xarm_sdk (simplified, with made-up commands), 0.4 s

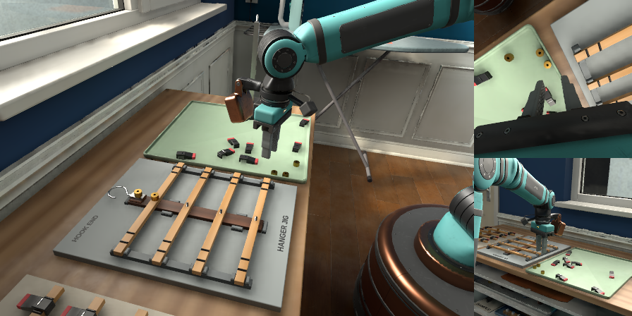R 717 122 80, 0 1 -100, 39 92 1, 28. Base. Camera 738 764 467, 7 -83 -55, -99 -12 4
arm.set_servo_cartesian([717.3, 122.0, 79.9, 179.6, -0.4, 157.3])
arm.set_gripper_position(218)
base.move(0.0, 0.0, 0.0)

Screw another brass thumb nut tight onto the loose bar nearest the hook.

arm.set_servo_cartesian([647.7, 72.0, 65.4, 179.8, -0.2, 170.9])
